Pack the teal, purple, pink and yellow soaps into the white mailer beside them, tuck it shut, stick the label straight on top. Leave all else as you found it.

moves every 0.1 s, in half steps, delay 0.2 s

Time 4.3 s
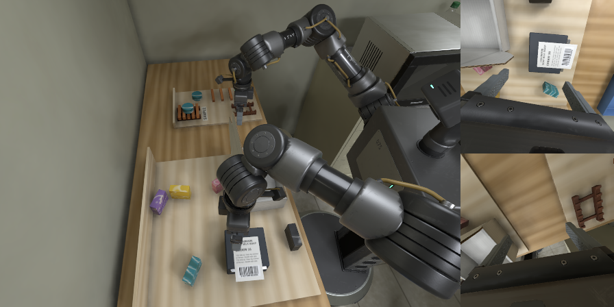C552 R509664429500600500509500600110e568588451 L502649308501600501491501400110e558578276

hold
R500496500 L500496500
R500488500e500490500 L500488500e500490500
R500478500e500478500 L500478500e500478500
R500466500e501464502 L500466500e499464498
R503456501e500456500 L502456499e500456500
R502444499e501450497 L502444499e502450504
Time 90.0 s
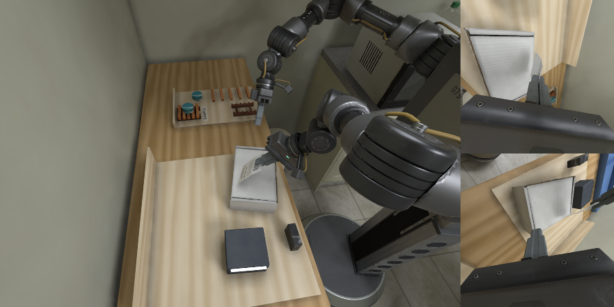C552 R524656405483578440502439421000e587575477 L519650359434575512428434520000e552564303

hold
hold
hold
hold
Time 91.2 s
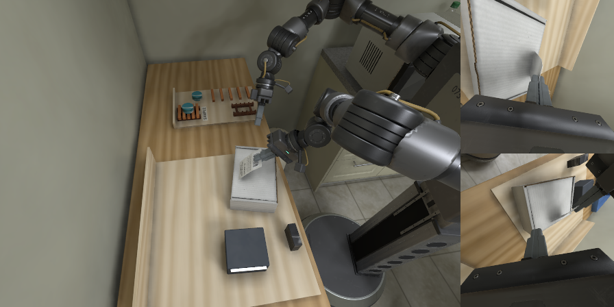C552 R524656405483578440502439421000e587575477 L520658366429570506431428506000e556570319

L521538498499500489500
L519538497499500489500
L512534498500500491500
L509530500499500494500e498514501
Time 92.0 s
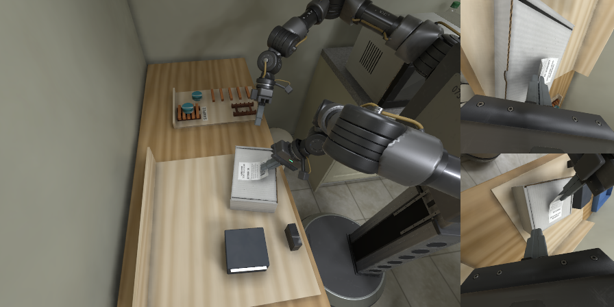C552 R524656405483578440502439421000e587575477 L527671366436577505424436507000e554578320

hold
L502500499500500500513
hold
hold
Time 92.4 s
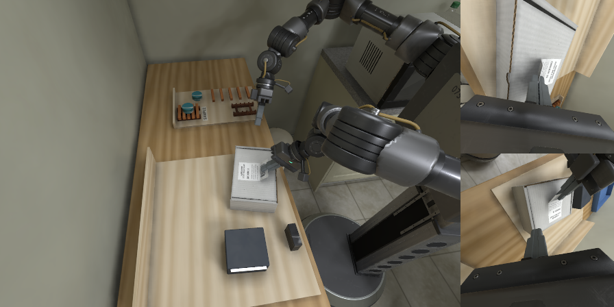C552 R524656405483578440502439421000e587575477 L527672366436577505424436507000e554579320

hold
L500498500
L504492500
L511486499
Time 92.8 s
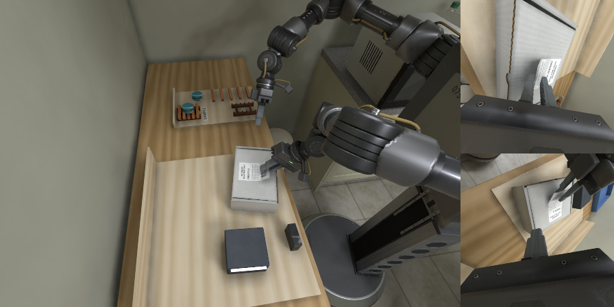C552 R524656405483578440502439421000e587575477 L527673366436577505424436507013e554579321

L521476498
L528468497501500497500
L530460498500500491500e511448499
L528462497499500480500e511436490
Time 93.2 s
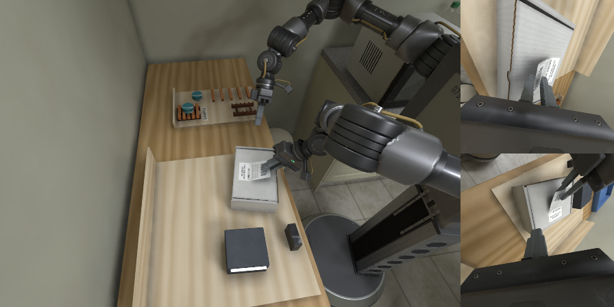C552 R524656405483578440502439421000e587575477 L529670366436577505424436507013e555577321

L521474496497500472500
L514488497497498468500
L505496497499498476500
hold
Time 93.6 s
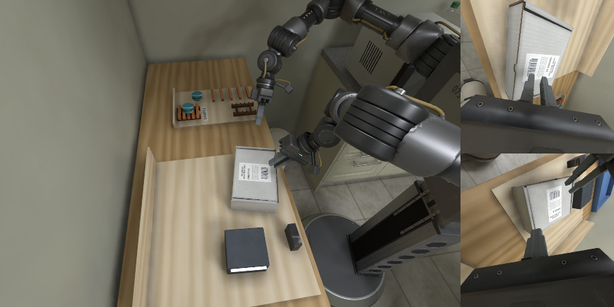C552 R524655405483578440502439421000e587575477 L535663366444583505417444507013e556568319

hold
hold
hold
hold
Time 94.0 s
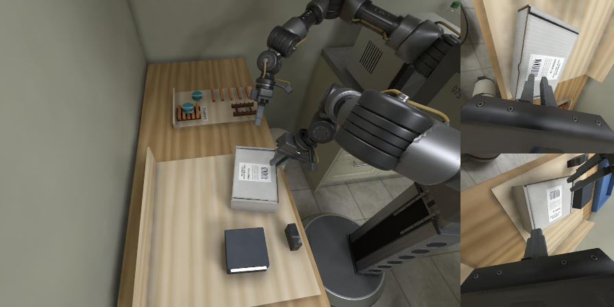C552 R523656405483578440502439421000e587575477 L535663365454589504412454507013e555567315

L484514499500500500487
L468528503
L457544504
L462550504
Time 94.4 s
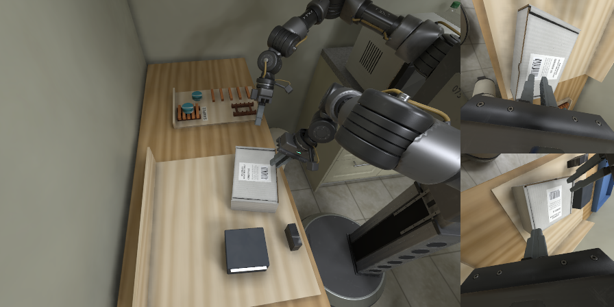C552 R524656405483578440502439421000e587575477 L535663365454588504412453507013e555568315

L473546500
L489534501
L499524498
L503520501e501510506
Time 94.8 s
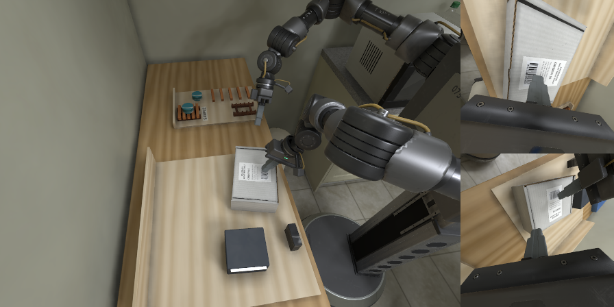C552 R524656405483578440502439421000e587575477 L527672366454589504412454507000e553576315

hold
hold
L501506502
L501504502
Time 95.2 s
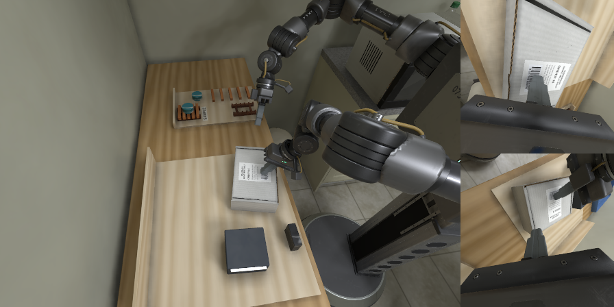C552 R524655405483578440502439421000e587575477 L527676366453588504412453507000e553578316

L501490502
L498476501
L482472500
L464484501
L454504502
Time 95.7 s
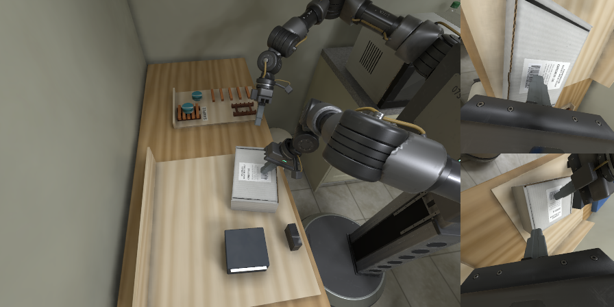C552 R524656405483578440502439421000e587575477 L527675366453588504412453507000e553576315

L454518502
L470524502
L488520502
L501512502
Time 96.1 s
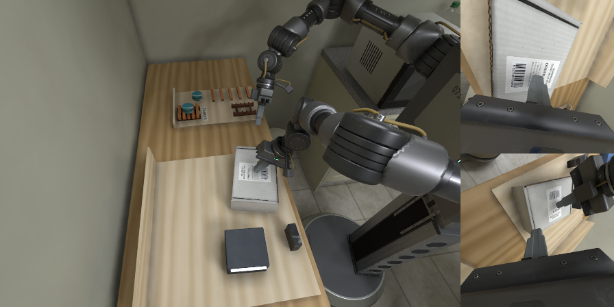C552 R524655405483578440502439421000e587575477 L521673367454589504412454507000e552578314

hold
hold
L500504500
L500490500
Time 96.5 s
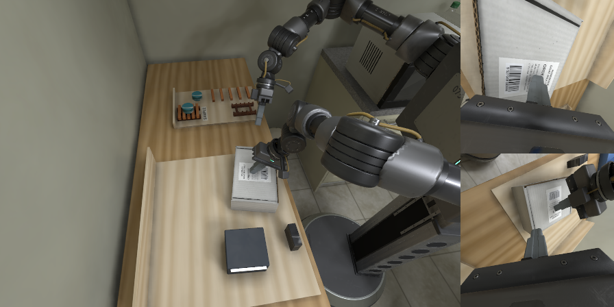C552 R524655405483578440502439421000e587575477 L518676367453588504412453507000e552580314

L498476501
L483474502e504476498
L467484502
L454504502
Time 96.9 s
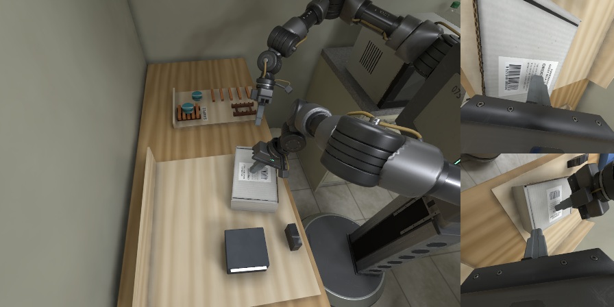C552 R524656405483578440502439421000e587575477 L518675367453588504412453507000e552578314

L453518504e496532500
L468524503e495536498
L487522500e495532494
Le496518497
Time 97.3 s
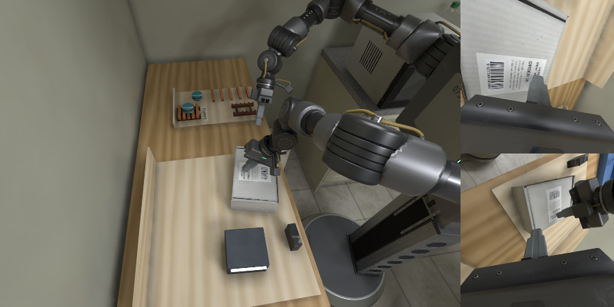C552 R524656405483578440502439421000e587575477 L510673367454588504412453507000e552579314

L502508499
hold
hold
R528502528508500498516 L502494499
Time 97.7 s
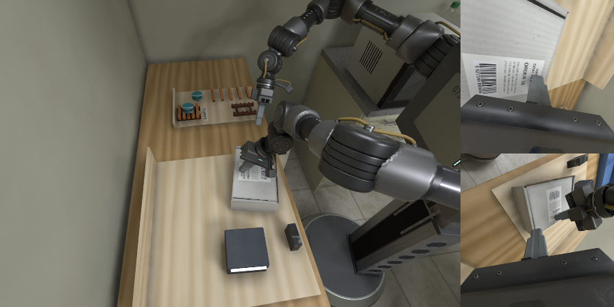C552 R524655405483578440502439421000e587575477 L508675368453588504412453507000e551583314

R561502556518500495540e543488539 L502478499
R583500576524500494540 L502456499
R587500576526500493540 L504440495498500501510
R587502576530500493540e548480531 L506436468497500499507
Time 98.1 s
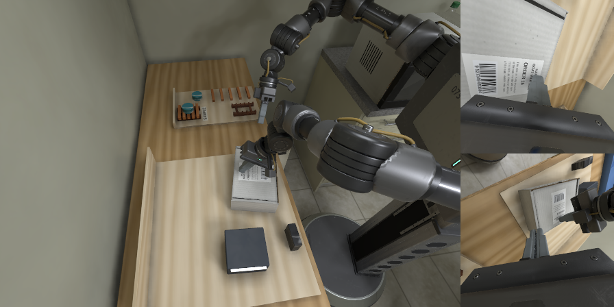C552 R529656410484581444501443418009e590574481 L508674367454588504412453507000e551582313

R585504571531500490532e543484527 L508442433497500499528
R568504557527500491500e533490519 L508462403497500499500
R549502538520500492500 L510484389497500499540
R526500520 L509498384497500499531
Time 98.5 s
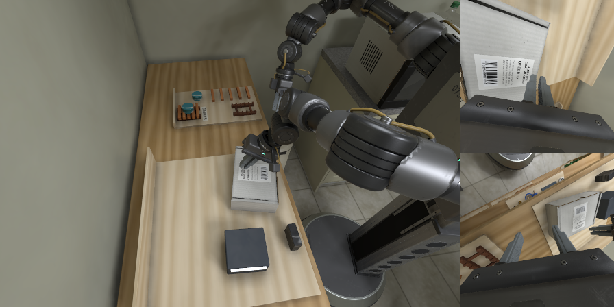C552 R544656423487589457499457410059e600571488 L509664364453588503412453507006e551573307

R511500508 L509500384499500498535e494484395
L508498385e502482391
L506490386e508482390
R500500500 L503482385502500499500e516482383
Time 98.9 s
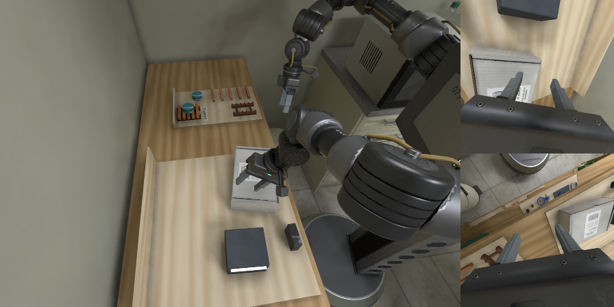C552 R552657430491594468497467406070e603569490 L511661341454589502412454508064e549569288

L503480390503500501500
L503484410503500501500
L502488436
L502494470
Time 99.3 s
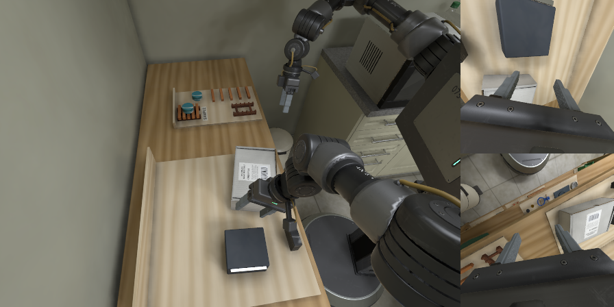C552 R552657430491594468497467406070e603569490 L512658319454589503412454508070e551565265

L502498490500500500500
hold
hold
hold
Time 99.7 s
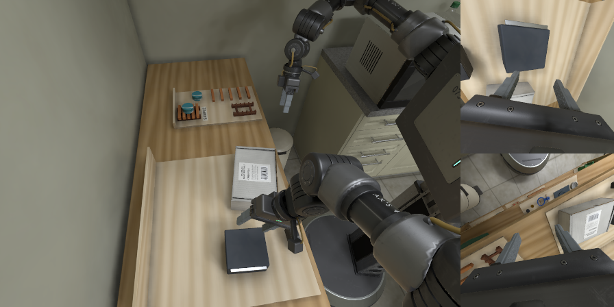C552 R552657430491594468497467406070e603569489 L512656310454588504412453507070e554565256

hold
hold
R502498499
hold
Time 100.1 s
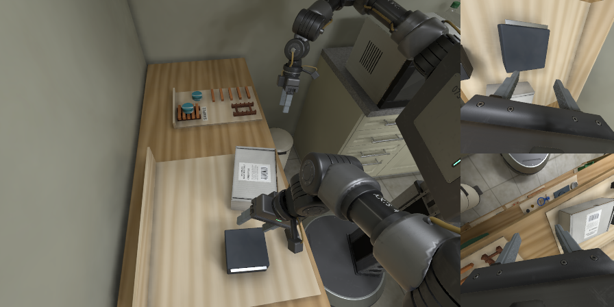C552 R552657430491594468497467406070e603569489 L512656310453588504412453507070e554565256

L500500500
hold
hold
hold
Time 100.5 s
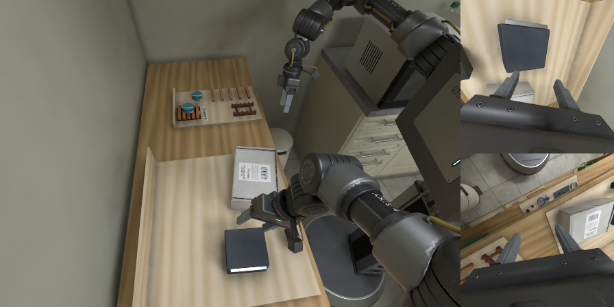C552 R552656430491594468497467406070e603569489 L512656311453588504412453507070e554565256

hold
hold
hold
hold
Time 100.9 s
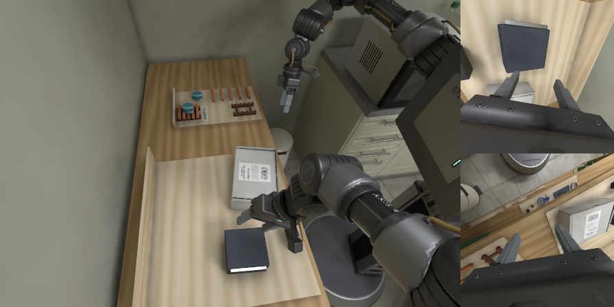C552 R552656430491594468497467406070e603569489 L512656311453588504412453507070e554565256

hold
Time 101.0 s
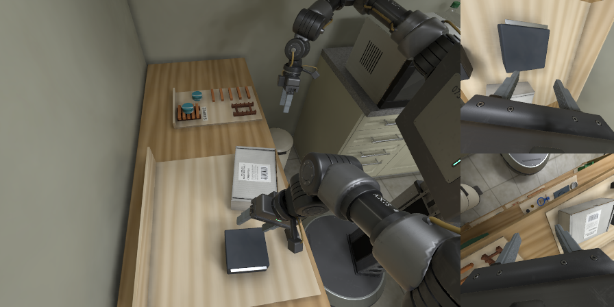C552 R552656430491594468497467406070e603569489 L512656311453588504412453507070e554565256

hold
hold
hold
hold
hold
hold
hold
hold
hold
L500500500
done
